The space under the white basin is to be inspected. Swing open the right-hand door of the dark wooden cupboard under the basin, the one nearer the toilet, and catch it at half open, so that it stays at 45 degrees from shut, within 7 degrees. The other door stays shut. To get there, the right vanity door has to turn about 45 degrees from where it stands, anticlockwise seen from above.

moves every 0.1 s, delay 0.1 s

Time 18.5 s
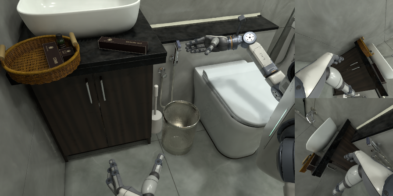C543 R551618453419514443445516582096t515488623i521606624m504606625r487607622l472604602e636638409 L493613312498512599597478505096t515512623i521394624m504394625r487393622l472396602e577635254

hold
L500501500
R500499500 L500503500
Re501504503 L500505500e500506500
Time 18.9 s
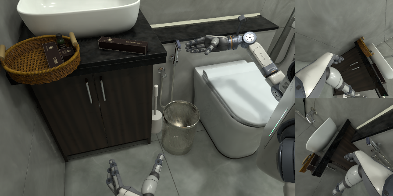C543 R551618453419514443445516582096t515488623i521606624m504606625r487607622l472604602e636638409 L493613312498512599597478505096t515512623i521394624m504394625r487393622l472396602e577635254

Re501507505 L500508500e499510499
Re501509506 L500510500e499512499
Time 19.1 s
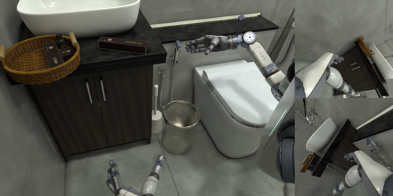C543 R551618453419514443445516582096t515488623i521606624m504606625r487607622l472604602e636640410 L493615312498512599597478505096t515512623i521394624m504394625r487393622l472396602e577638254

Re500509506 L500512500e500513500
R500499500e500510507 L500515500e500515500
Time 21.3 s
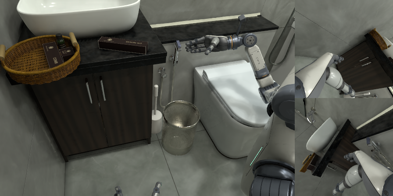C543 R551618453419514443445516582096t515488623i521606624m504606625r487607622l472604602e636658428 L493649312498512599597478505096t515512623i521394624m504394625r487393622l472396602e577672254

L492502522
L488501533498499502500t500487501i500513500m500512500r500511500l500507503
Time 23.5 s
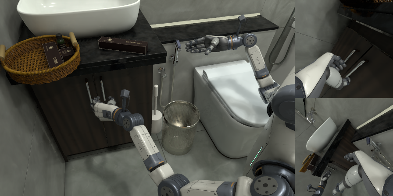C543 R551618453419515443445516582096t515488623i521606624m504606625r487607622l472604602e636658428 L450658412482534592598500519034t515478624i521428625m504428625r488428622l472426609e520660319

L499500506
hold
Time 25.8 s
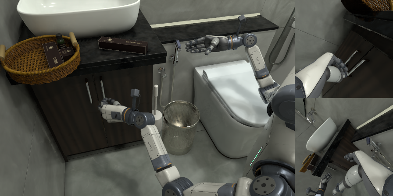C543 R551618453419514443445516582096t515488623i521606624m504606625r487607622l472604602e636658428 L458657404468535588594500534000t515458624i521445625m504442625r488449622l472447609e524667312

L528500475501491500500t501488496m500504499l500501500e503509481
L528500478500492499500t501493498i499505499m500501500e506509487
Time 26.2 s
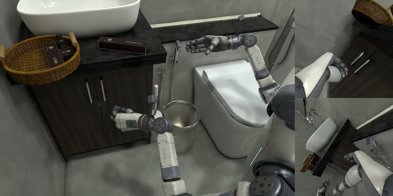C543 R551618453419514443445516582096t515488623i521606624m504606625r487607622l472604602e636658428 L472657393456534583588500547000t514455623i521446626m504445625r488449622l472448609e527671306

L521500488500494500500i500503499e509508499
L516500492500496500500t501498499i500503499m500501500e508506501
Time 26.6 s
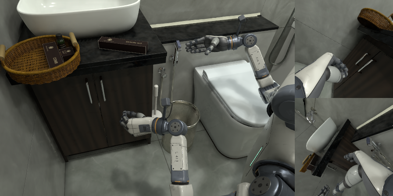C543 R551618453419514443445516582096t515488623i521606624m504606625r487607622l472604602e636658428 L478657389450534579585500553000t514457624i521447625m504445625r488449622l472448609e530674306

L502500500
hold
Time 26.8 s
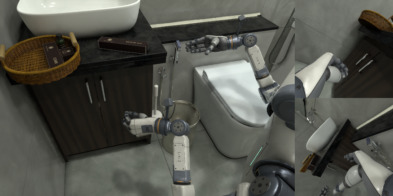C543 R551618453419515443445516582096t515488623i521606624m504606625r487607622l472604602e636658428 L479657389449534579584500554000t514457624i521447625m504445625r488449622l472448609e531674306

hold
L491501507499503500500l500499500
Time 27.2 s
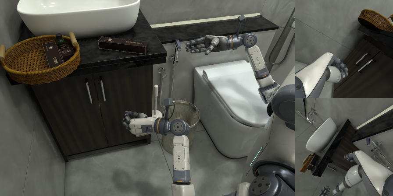C543 R551618453419514443445516582096t515488623i521606624m504606625r487607622l472604602e636658428 L476658391452534581586500551000t514457624i521447625m504445625r488449622l472447609e529673306

L464500522499513500500t501520501i500484500m500487500r500482500l500482500e479482499
L460501526499515500500t500517501i500486500m500488500r500488499e476478503
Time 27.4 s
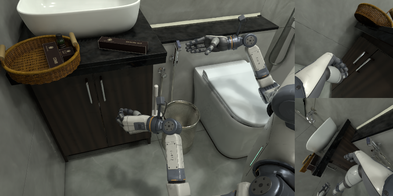C543 R551618453419514443445516582096t515488623i521606624m504606625r487607622l472604602e636658428 L470658396460535585590500543010t515464624i521440626m504438625r487440622l471439610e524669306

L459501528499516501500r500491499l501490499e478475508
L464500528500514501500m500496500e481474512
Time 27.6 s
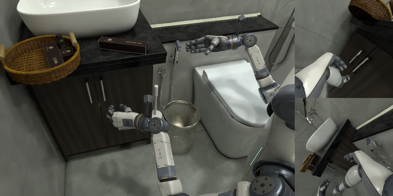C543 R551618453419515443445516582096t515488623i521606624m504606625r487607622l472604602e637658428 L461658401470535589595500532030t515476625i521431625m504431625r487432621l472429609e519664308

L472499525500511500500e485475516
L482499520499507500500
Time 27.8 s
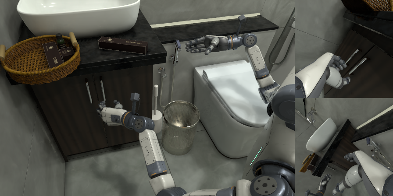C543 R551618453419515443445516582096t515488623i521606624m504606625r487607622l472604602e636658428 L454658407478535591597500523033t515477625i521429625m504429625r487428621l472427609e516658311

L490499515
L496500509500501500500
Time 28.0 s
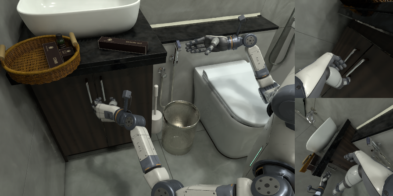C543 R551618453419515443445516582096t515488623i521606624m504606625r487607622l472604602e636658428 L450658411482535592598500519034t515478625i521429625m504428625r487428621l472426609e515655314

L499500505
L499499502
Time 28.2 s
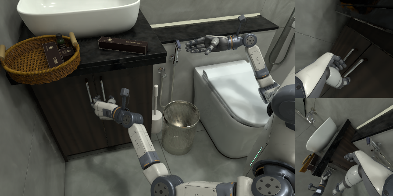C543 R551618453419515443445516582096t515488623i521606624m504606625r487607622l472604602e636658428 L450658413483535592598500518034t515478625i521429625m504428625r487428621l472426609e515655315

hold
hold
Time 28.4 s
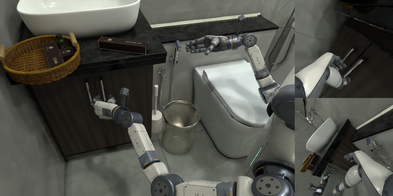C543 R551618453419515443445516582096t515488623i521606624m504606625r487607622l472604602e636658428 L450658413483535592598500518034t515478625i521429625m504428625r487428621l472426609e515655316

hold
L499500507t500493500i500505500m500505500r500505500l500505500
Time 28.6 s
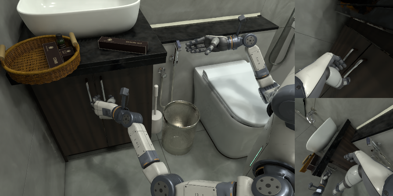C543 R551618453419514443445516582096t515488623i521606624m504606625r487607622l472604602e636658428 L449658413483535592598500518034t515477625i521429625m504428625r487428621l472426609e515655316

L497500513
L497499514t500493500i500506500m500505500r500505500l500505500
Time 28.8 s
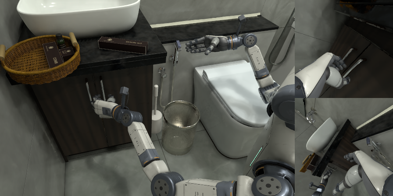C543 R551618453419514443445516582096t515488623i521606624m504606625r487607622l472604602e636658428 L449658416483535592598500518026t515473625i521433626m504432625r487432622l472430609e515653319

L497499513t500494500i500506500m500505500r500505500l500505500
L498500510t500495500i500506500m500505500r500505500l500505500
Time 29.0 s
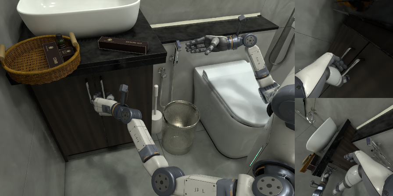C543 R551618453419514443445516582096t515488623i521606624m504606625r487607622l472604602e636658428 L448658419483535592598500518017t515469625i521437626m504436625r487435622l472434609e516651322

L499500506t500495500i500506500m500505500r500505500l500505500
Lt500495500i500506500m500505500r500505500l500505500
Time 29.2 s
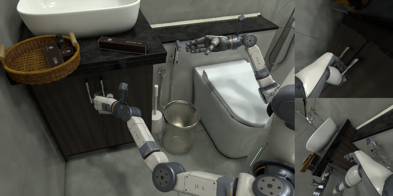C543 R551618453419515443445516582096t515488623i521606624m504606625r487607622l472604602e636658428 L448658420483535592598500518013t515466625i521440626m504438625r487437622l472436609e516651324

Lt500494500i500506500m500505500r500505500l500505500
Lt500494500i500506500m500505500r500505500l500505500
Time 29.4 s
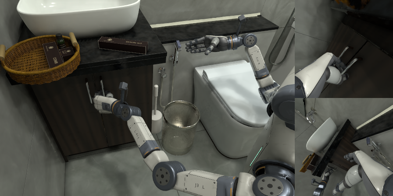C543 R551618453419515443445516582096t515488623i521606624m504606625r487607622l472604602e636658428 L448658420483535592598500518006t515463625i521443626m504440626r487441622l472439609e516650324

L500500500t500494500i500504500m500500499r500505500l500505500
Lt500494498i499505498m500502499r500507500l501506500
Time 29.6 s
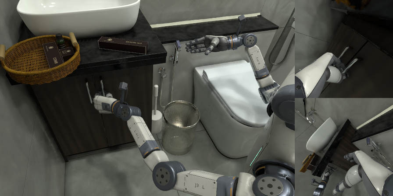C543 R551618453419514443445516582096t515488623i521606624m504606625r487607622l472604602e636658428 L448658420483535592598500518004t515462626i521444627m504441626r487443622l472442609e516650324

Lt501483493i499510496m500505498
Lt503474487i499515493m500508497r501504498
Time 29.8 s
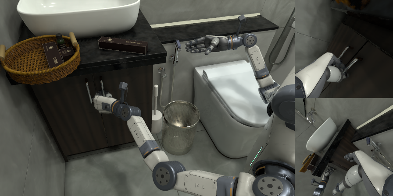C543 R551618453419514443445516582096t515488623i521606624m504606625r487607622l472604602e636658428 L448658420483535592598500518003t515461625i521445626m504442625r487445623l473446609e516650324

L502500497500499500500t503472486i499515493r501506497l500501500
L504500493500498500500t503471486i498515493m501508496l500502500
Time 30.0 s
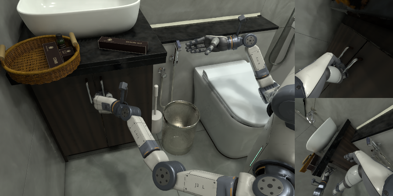C543 R551618453419514443445516582096t515488623i521606624m504606625r487607622l472604602e636658428 L448658420482535592598500519000t516460624i522447625m503443625r487445622l473447609e516651324

L506500488501497500500t502473487r501504498
L508500484501496499500m501508497r501505498
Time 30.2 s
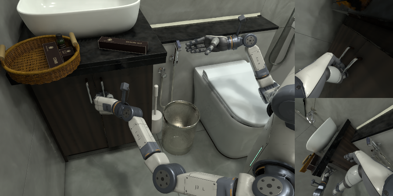C543 R551618453419514443445516582096t515488623i521606624m504606625r487607622l472604602e636658428 L449658417480535591598501521000t515460624i519447625m504443625r487445622l473448609e517653322

L512500479501494499500r501504498
L515500475501493500500e504518479
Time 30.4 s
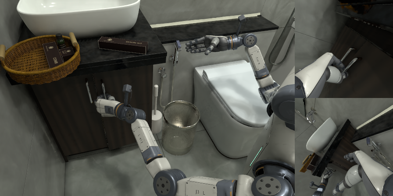C543 R551618453419514443445516582096t515488623i521606624m504606625r487607622l472604602e636658428 L452658413476536590597501525000t515459624i518447625m504443625r487445621l473448609e518657318

L517500474501493500500e505517479
L519500475502493499500r501503499e507517482
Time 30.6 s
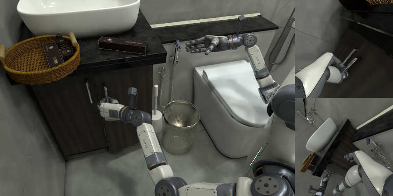C543 R551618453419514443445516582096t515488623i521606624m504606625r487607622l472604602e636658428 L456658407471536589595501531000t515459624i518447625m504444625r487445621l473448609e519661313

L521499475502492499500
L522499476501492500500
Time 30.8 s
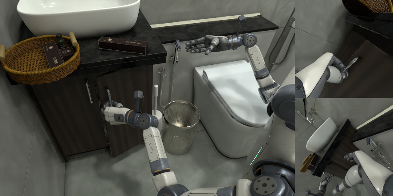C543 R551618453419514443445516582096t515488623i521606624m504606625r487607622l472604602e636658428 L460658402466535587593500536000t515459624i518447625m504444625r488444621l473448609e521665310

L522499478501492500500
L523499479501492499500e511512491
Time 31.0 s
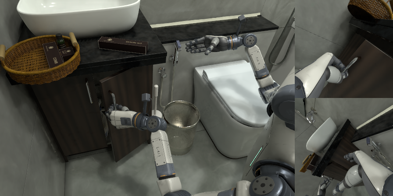C543 R551618453419514443445516582096t515488623i521606624m504606625r487607622l472604602e636658428 L466658397461535585591501542000t515459624i518448624m504444625r488444621l473448609e524669308

L523499481501493499500e510510493
L521499483501493500500e510510495
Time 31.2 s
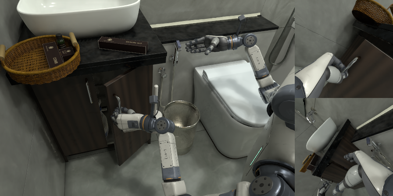C543 R551618453419514443445516582096t515488623i521606624m504606625r487607622l472604602e636658428 L471658394457535583589500546000t515460624i518448624m504444625r488444621l473448609e526671306

L518499486501494500500
L514499489501495500500
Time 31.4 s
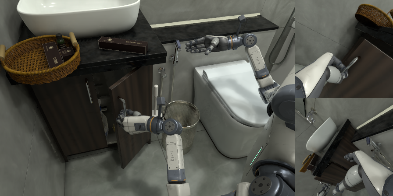C543 R551618453419514443445516582096t515488623i521606624m504606625r487607622l472604602e636658428 L476658391453535581586500550000t515460624i518448624m504445625r488444621l473448609e529673306

L509499492500496500500i502512495m500505497
L505499494
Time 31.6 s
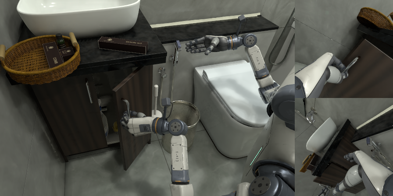C543 R551618453419514443445516582096t515488623i521606624m504606625r487607622l472604602e636658428 L479658390451535579585500553000t515460624i521449624m504445625r488444621l473448609e530674306

hold
L499498496i499509497
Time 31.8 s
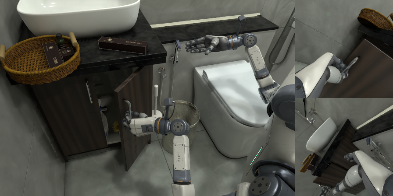C543 R551618453419514443445516582096t515488623i521606624m504606625r487607622l472604602e636658428 L480658390451535579585500553000t515460624i522449624m504445624r488444621l473448609e531674306

hold
hold
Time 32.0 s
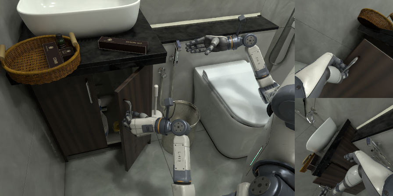C543 R551618453419514443445516582096t515488623i521606624m504606625r487607622l472604602e636658428 L480658389451535579585500553000t515460624i522449625m504445624r488444621l473448609e531674306

L500500500500500500500
hold
hold
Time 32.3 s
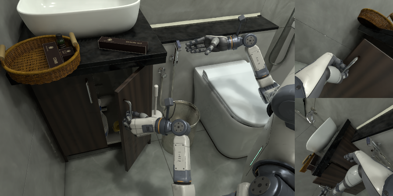C543 R551618453419514443445516582096t515488623i521606624m504606625r487607622l472604602e636658428 L480658390451536579585500553000t515459624i522449625m504444624r488444621l473448609e531674306

hold
L500500500
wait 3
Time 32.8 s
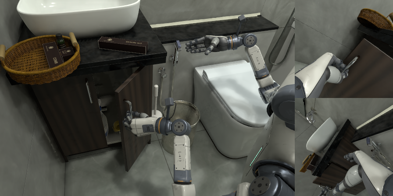C543 R551618453419514443445516582096t515488623i521606624m504606625r487607622l472604602e636658428 L480658390451536579585501553000t515459624i522449625m504444625r487443621l473448609e531674307

Lt504475489m500505498r500505498
Lt502488496i499505498m500503499r500503499
Lt500501500i500499500m500499500r501500500
Lt500502500i500498500m500498500r500497500l500497500
Lt500504500i500496500m500495500r500495500l500495500
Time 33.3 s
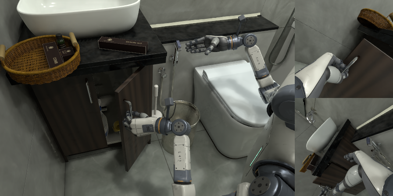C543 R551618453419514443445516582096t515488623i521606624m504606625r487607622l472604602e636658428 L480658390451536579585500553001t515461624i522447625m504443625r488442621l473448609e531674307

Lt500511500i501486500m500488500r500488500l499485500
Lt500523499i500482500m500485500r500482500l500476500
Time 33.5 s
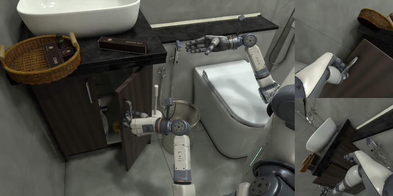C543 R551618453419514443445516582096t515488623i521606624m504606625r487607622l472604602e636658428 L480658390451535579585500553009t515465624i523443625m504438625r488437621l472442609e531674306

Lt500518500i499481500m500486500r500486500
Li499487500
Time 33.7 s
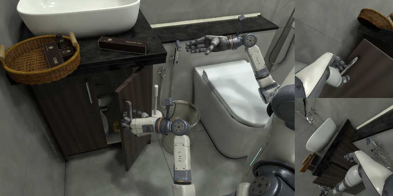C543 R551618453419514443445516582096t515488623i521606624m504606625r487607622l472604602e636658428 L480658390451535579585500553036t515480624i522430625m504428625r488425621l472425609e531674306

Li499494500l500496500
hold
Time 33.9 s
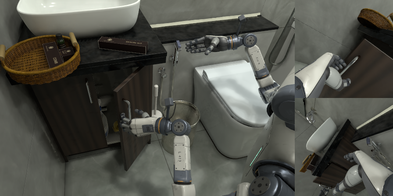C543 R551618453419514443445516582096t515488623i521606624m504606625r487607622l472604602e636658428 L480658390451535579585500553043t515483624i522424625m504425625r488423621l472422609e531674306

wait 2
L499499499
L497499497500499500500
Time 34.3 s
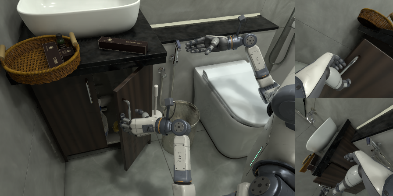C543 R551618453419514443445516582096t515488623i521606624m504606625r487607622l472604602e636658428 L480658389451536579585500553044t515483624i521424625m504424625r487423621l472421609e531674306

L498499496501499501500
hold
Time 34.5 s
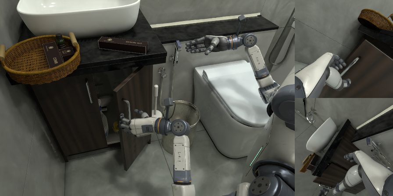C543 R551618453419514443445516582096t515488623i521606624m504606625r487607622l472604602e636658428 L479658388450535579585500553044t515483624i521424625m504424625r488423621l472421609e531675306

L501500497500500500500
L502500496
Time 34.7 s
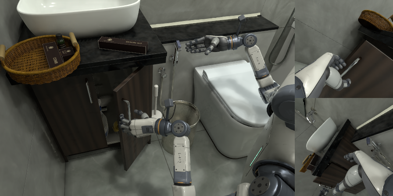C543 R551618453419514443445516582096t515488623i521606624m504606625r487607622l472604602e636658428 L480658388450535579585500553044t515483624i521424625m504424625r488423621l472421609e531675305

L503500494
L505500492
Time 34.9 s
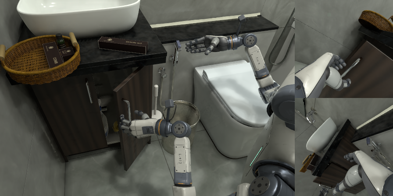C543 R551618453419514443445516582096t515488623i521606624m504606625r487607622l472604602e636658428 L480657387450535579585500553044t515483624i521424625m504424625r488423621l472421609e531675304

L507500488
L509500483
